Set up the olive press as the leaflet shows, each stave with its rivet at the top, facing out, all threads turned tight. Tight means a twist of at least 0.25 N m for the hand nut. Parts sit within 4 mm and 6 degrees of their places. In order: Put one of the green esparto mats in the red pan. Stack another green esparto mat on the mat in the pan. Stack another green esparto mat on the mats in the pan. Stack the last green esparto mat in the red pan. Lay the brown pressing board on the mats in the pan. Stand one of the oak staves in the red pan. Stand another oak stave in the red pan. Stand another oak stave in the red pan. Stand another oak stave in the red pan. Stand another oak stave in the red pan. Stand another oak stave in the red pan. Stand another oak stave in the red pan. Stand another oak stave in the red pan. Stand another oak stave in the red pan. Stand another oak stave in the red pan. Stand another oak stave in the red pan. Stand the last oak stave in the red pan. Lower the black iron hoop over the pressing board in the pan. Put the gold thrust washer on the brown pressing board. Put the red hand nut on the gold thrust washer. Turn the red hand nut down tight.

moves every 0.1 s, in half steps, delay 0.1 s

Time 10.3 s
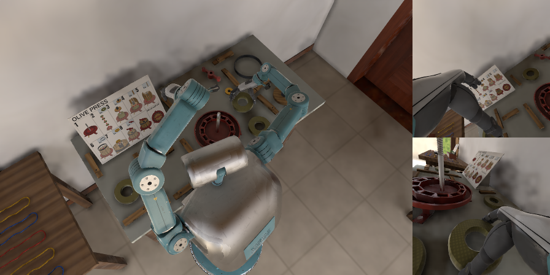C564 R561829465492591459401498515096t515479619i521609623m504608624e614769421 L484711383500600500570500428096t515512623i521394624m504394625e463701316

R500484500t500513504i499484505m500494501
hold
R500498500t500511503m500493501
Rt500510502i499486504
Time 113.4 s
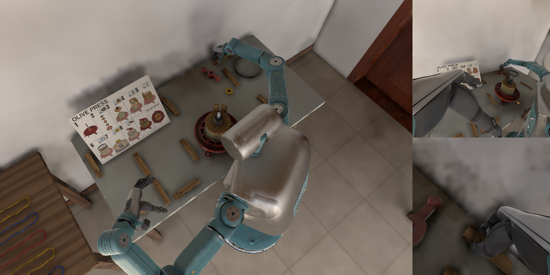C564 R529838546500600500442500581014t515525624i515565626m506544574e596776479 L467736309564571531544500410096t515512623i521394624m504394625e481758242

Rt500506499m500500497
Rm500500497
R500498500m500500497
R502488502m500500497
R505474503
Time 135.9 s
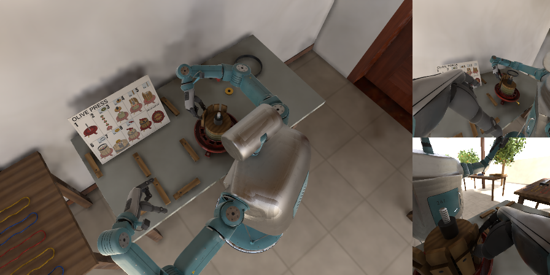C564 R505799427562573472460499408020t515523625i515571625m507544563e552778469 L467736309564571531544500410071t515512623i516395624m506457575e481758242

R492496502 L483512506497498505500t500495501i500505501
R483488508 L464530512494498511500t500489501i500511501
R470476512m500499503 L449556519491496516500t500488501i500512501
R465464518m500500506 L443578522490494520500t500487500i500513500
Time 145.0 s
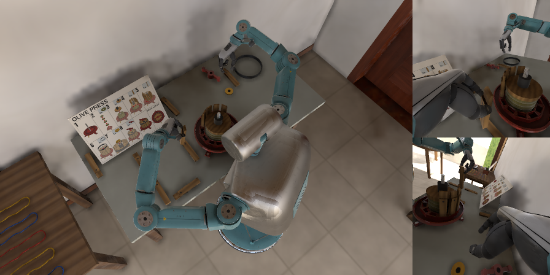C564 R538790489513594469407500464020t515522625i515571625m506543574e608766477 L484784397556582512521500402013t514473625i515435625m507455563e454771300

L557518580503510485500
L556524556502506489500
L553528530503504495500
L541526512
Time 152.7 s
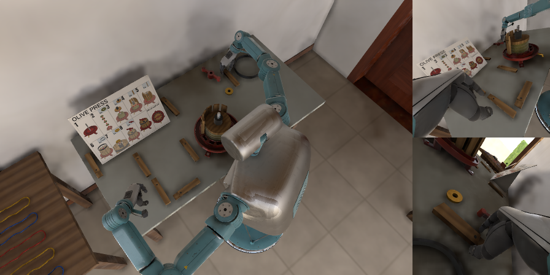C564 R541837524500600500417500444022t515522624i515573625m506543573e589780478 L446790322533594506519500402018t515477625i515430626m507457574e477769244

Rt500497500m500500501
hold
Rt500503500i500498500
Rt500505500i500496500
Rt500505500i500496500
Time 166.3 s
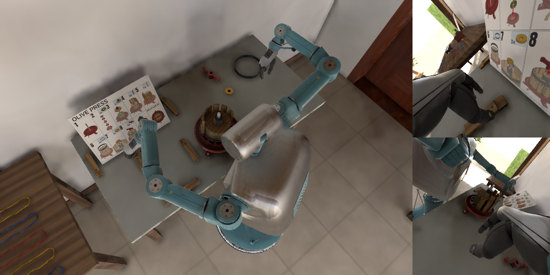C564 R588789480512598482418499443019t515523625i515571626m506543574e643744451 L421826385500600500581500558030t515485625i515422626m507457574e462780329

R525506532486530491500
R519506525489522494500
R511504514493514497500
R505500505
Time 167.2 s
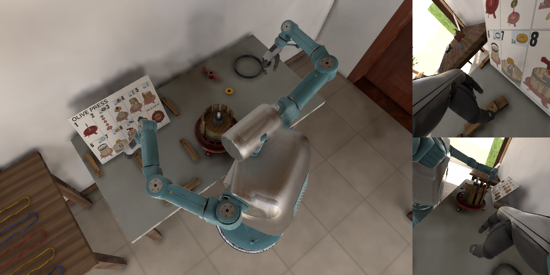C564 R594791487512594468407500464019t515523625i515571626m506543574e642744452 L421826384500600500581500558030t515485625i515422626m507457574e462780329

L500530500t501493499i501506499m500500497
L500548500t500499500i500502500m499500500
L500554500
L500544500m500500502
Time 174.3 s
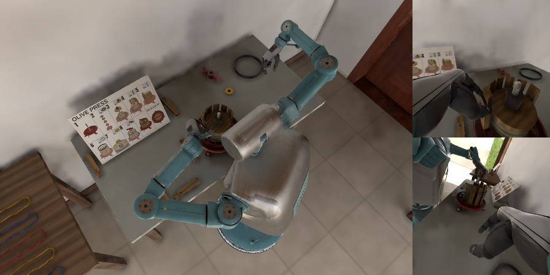C564 R594791487512594468407500464019t515523625i515571626m506543574e642744452 L507791405551576540561501420013t515473625i515435625m507455563e454766308

hold
hold
hold
L500502500
L500504502500502498500
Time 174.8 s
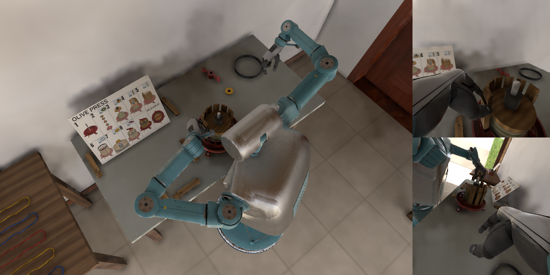C564 R594791487512594468407500464019t515523625i515571626m506543574e642744452 L507791405551576540561501421013t515473625i515435625m507455563e454766308

L502506502
L502508502500502498500
L502510502500502500500
L500510500
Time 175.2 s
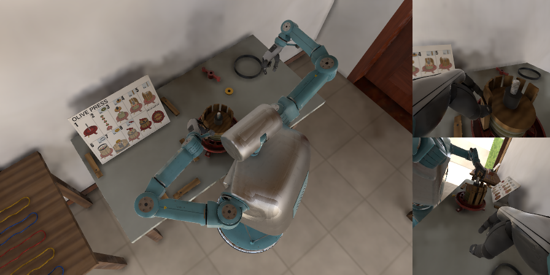C564 R594791487512594468407500464019t515523625i515571626m506543574e642744452 L508792405552575539560500420013t515473625i515435625m507455563e454767308

L500512500
L500512500
L500510500
L500508500
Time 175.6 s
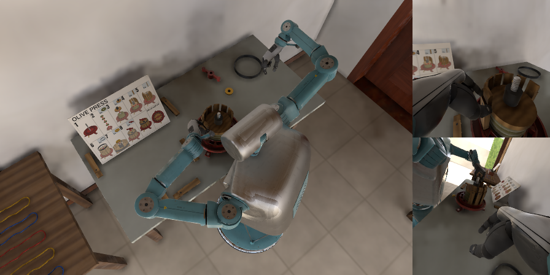C564 R594791487512594468407500464019t515523625i515571626m506543574e642744452 L508794406552576539559500420013t515473625i515435625m507455563e455769308

hold
hold
hold
L500506500
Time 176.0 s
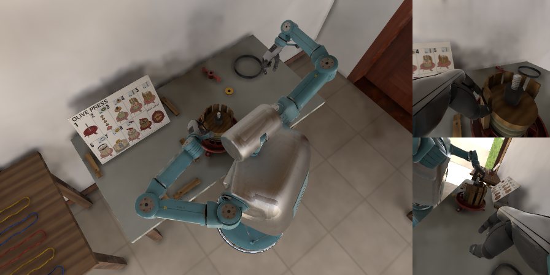C564 R594791487512594468407500464019t515523625i515571626m506543574e642744452 L508796406552576539559501420013t515473625i515435625m507455563e455770308

L500514500
L500518500
L500516500t501491498i501507498
Lt500497500i500502500
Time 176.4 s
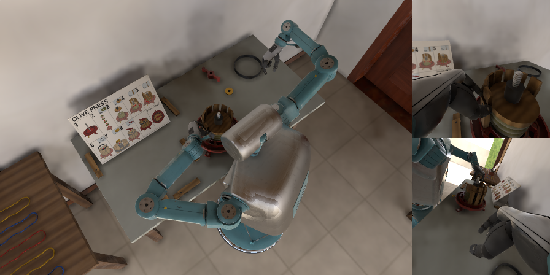C564 R594791487512594468407500464019t515523625i515571626m506543574e642744452 L508799406552576539559501419013t515473625i515435625m507455563e455772307

Lt500501500i500499500
Lt500502500i500499500
Lt500502500i500499500
Lt500502500i500498500
Lt500504500i500496500m500500502
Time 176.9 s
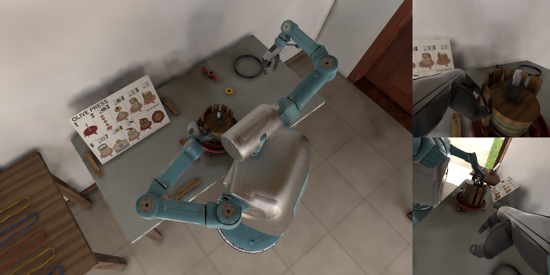C564 R594791487512594468407500464019t515523625i515571626m506543574e642744452 L508799406552576539559501420016t515475625i515433626m507455563e455773307

Lt500502500m500501506
Lm500502507
Lm500501507
Lm500500502
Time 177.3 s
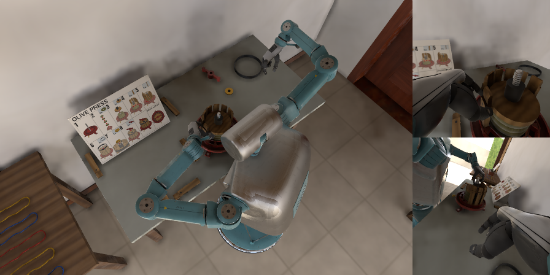C564 R594791487512594468407500464019t515523625i515571626m506543574e642744452 L508799406552576539559501420020t514478625i515429626m507457568e455773307

Lm500500502
Lm499500502
hold
Lm500499502
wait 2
L491496494e500486490
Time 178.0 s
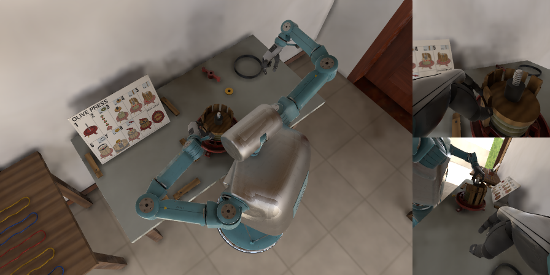C564 R594791487512594468407500464019t515523625i515571626m506543574e642744452 L508799406552576539559501420020t514478625i515429626m507457574e455773307

L483488487e497480478
L474472481
L466460476498502500500
L462452473496506503500
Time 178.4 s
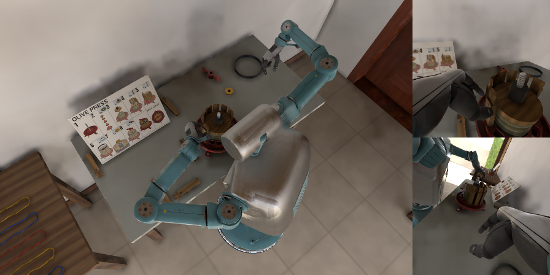C564 R594791487512594468407500464019t515523625i515571626m506543574e642744452 L504795403552576539559501419020t514478625i515429626m507457574e454769303

L461450469497512505500t500501500i500499500
L458462466495522507500t500506500i500494500
L456480464494530509500t500507500i500493500
L455494462495534513500
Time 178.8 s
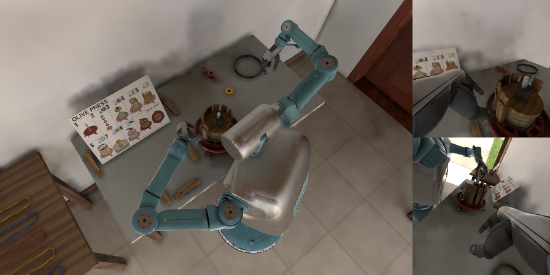C564 R594791487512594468407500464019t515523625i515571626m506543574e642744452 L494786394553580528547500412027t514482625i515424626m507456574e455762291

L457504460495534513500t501503499
L457510460495536513500
L455512462495536515500
L457516462495536515500
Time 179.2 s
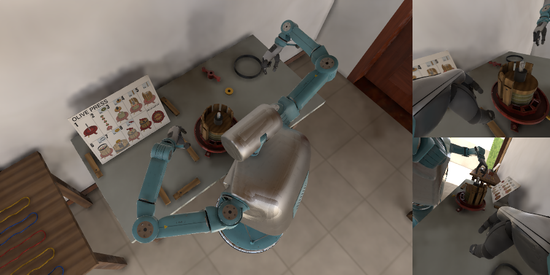C564 R594791487512594468407500464019t515523625i515571626m506543574e642744452 L485788385550586512523500403031t515485624i515422626m507456574e455764286

L457518462497534517500
L459522461499534516500
L459524461499534516500
L460528463499536515500
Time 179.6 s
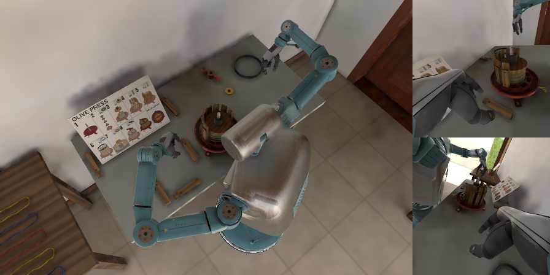C564 R594791487512594468407500464019t515523625i515571626m506543574e642744452 L477792378543590501502501400031t515485624i515422626m507456574e456767283

L460528463499536516500e501506496
L462530465501534516500
L464530465503534516500
L464534465503534516500
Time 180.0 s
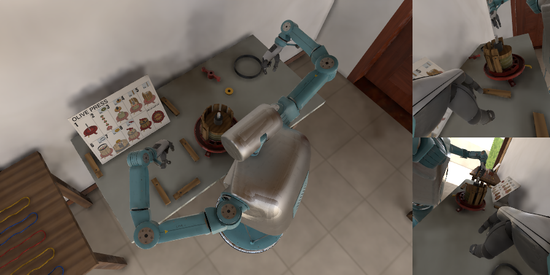C564 R594791487512594468407500464019t515523625i515571626m506543574e642744452 L467799369530595492474501404031t515485624i515422626m507456574e456770282

L464536465505534513500
L466536464505534513500
L466538466505536515500
L469540468507536515500
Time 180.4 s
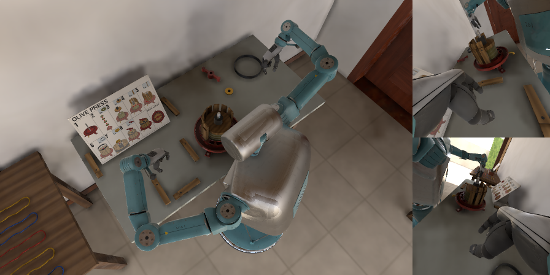C564 R594791487512594468407500464019t515523625i515571626m506543574e642744452 L460806362520598490453500412031t515485624i515422626m507456574e457773280

L469542468509534512500
L469544468509534512500
L471546469509534512500e503510493
L474548473510534510500
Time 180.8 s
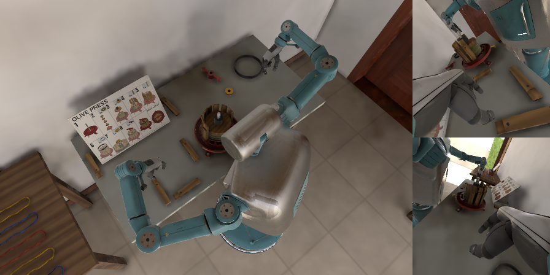C564 R594791487512594468407500464019t515523625i515571626m506543574e642744452 L453816354507600493430500429031t515485624i515422626m507456574e457777279

L474548475510534510500
L481542477508528509500
L487530484506520507500
L493516493503510504500
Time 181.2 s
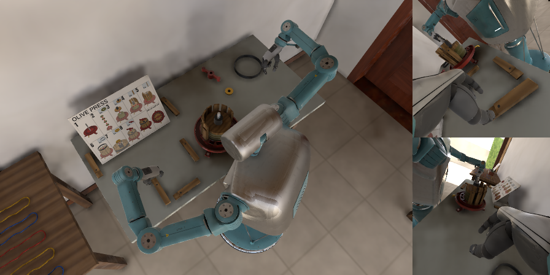C564 R593791487512594468407500464019t515523625i515571626m506543574e642744452 L448824350501600499418500443031t515485624i515422626m507456574e458780278

hold
L500500500
hold
hold
L500516500t500499500i500502499
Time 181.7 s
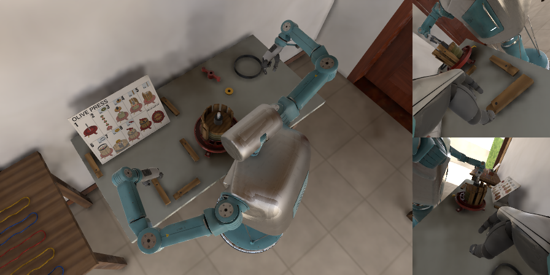C564 R594791487512594468407500464019t515523625i515571626m506543574e642744452 L448825350500600500416500445031t515485624i515422626m507456574e458781278

L500532500t500495500i501506499m500500499
L502548500t500497501i500503500m500500501
L502554500t500498500
L502544500502500500500t500495500i500504500m500500498
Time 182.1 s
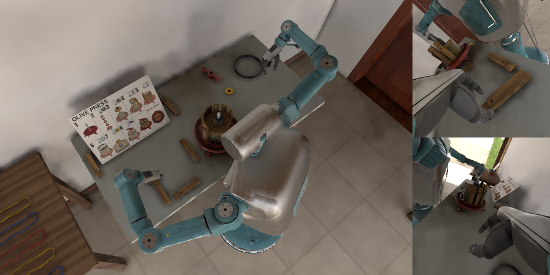C564 R594791487512594468407500464019t515523625i515571626m506543574e642744452 L448833350500600499416500445026t515482624i515426625m507456574e459783278

L500526500t500499500i500502500m499500500
L500512500i500499500
Li500498500m500500501
hold
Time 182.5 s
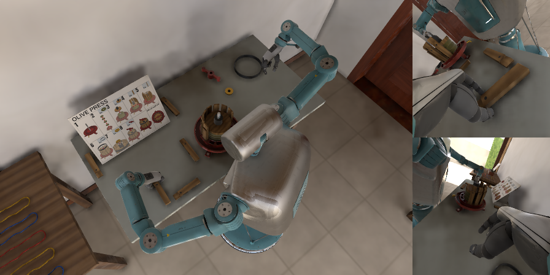C564 R594791487512594468407500464019t515523625i515571626m506543574e642744452 L448838350500600500416500445024t515480624i515426625m506457574e459786278

Lt500497500i500503500
Lt500495500i500505500
Lt500495500
Lt500495500i500505500
Lt500496500i500505500
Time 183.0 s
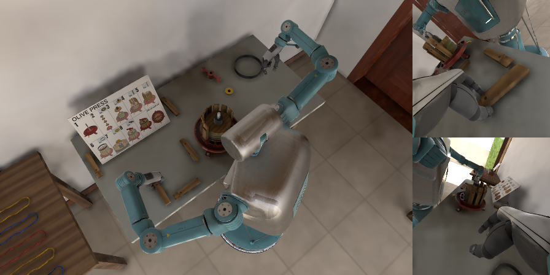C564 R594791487512594468407500464019t515523625i515571626m506543574e642744452 L448838350500600500416500445017t515476624i515430625m506457574e460786278

Lt500496500i500505500
Lt500495500i500501500
Lt500497499i500504499
Lt500495498i500506498m500500497
Lt500496499
L500498500t500494499i501507499m500500497
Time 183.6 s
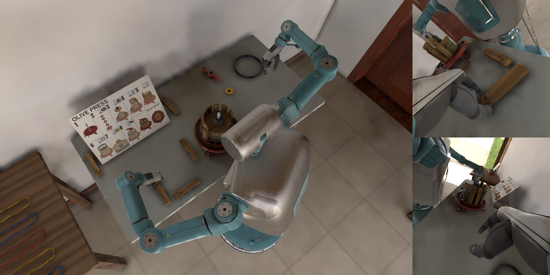C564 R594791487512594468407500464019t515523625i515571626m506543574e642744452 L448838350500600500416500445013t515473624i515434625m506456572e460786278

L502486500i501506499m500500497
L503472495m500500497e498482492
L506458491
L509448486m500500497
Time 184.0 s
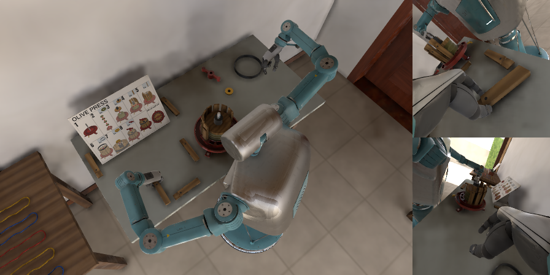C564 R594790487512594468407500464019t515523625i515571626m506543574e642744452 L448835349500600500416500445013t515473624i515434625m507456569e459784277

L512444481
L515446474
L518450470
L522454467
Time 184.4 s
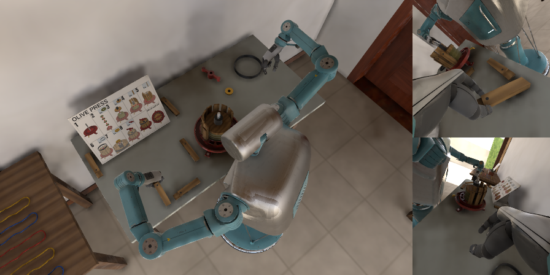C564 R594791487512594468407500464019t515523625i515571626m506543574e642744452 L451823345500600500416500445013t515473624i515434625m507456566e461779271

L520464469
L514476477
L508488488
hold
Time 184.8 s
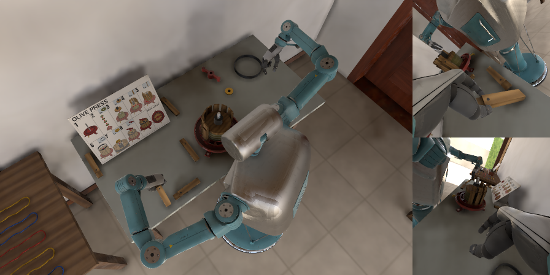C564 R594791487512594468407500464019t515523625i515571626m506543574e642744452 L455816339500600500416500445012t515473624i515434625m507456566e463777265

hold
hold
Lt501491498i501509498m500499499
L500498500t501490498m500499498
L500496500m500499498
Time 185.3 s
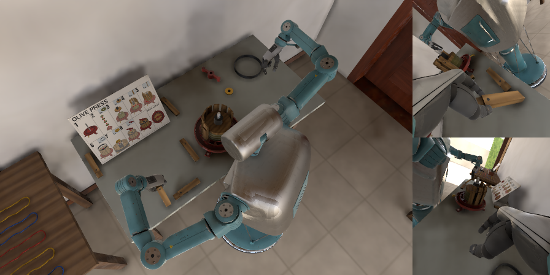C564 R594791487512594468407500464019t515523625i515571626m506543574e642744452 L455816339500600500416500445013t515473624i515434625m507456566e462777265

L500490500m500500498
L505472503502504502500i501510498
L512454510505508503500m500500499e495480505
L527440523509518506500e491476514
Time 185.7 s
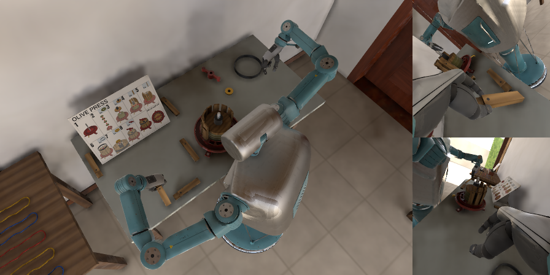C564 R593791487512594468407500464019t515523625i515571626m506543574e642744452 L456813339500600501416500446012t515472625i515434626m507455563e462776266

L544436536516526509500
L554438544520530508500
L559444547522532508500
L562452551524532505500
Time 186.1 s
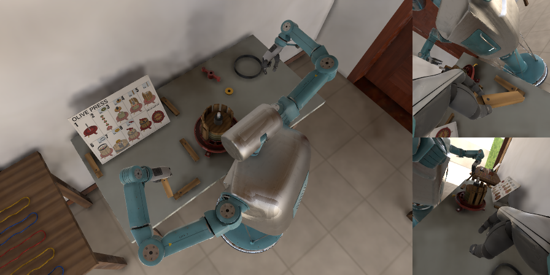C564 R594791487512594468407500464019t515523625i515571626m506543574e642744452 L465799348495599514407500463013t515473625i515434626m507455563e459771272

L564456554524532505500
L565462556523532503500e485492548
L567466556523532501500e486492552
L567472558524532499500e487500556
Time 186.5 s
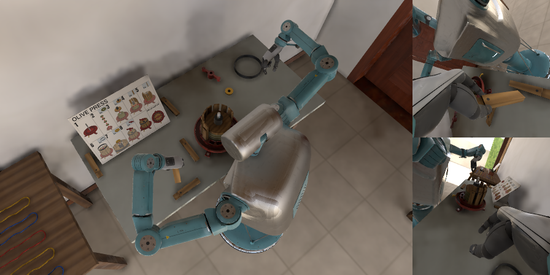C564 R594791487512594468407500464019t515523625i515571626m506543574e642744452 L477790358495596529401500484013t515473625i515434626m507455563e457770279

L567478558524532499500
L567482560524532499500
L569484559524530497500
L570492561524530495500
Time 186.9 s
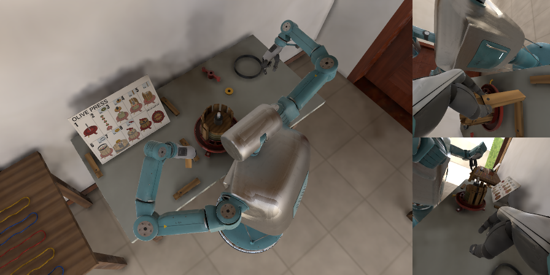C564 R593791487512594468407500464019t515523625i515571626m506543574e642744452 L491785371504589545400501507013t515473625i515434626m507455563e454771292

L568500561523532493500e505518573
L566508562523532493500e509522572
L561516559521528494500e512528569
L551524557515520495500e515530562
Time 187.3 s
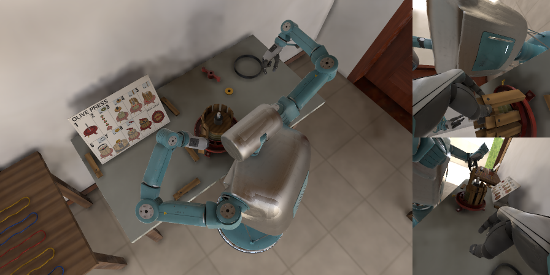C564 R594790487512594468407500464019t515523625i515571626m506543574e642744452 L507784385519580557405502530013t515473625i515434626m507455563e455775308

L537530552507510496500e517524552
L525528542504504497500e514516536
L514520530
L505510515
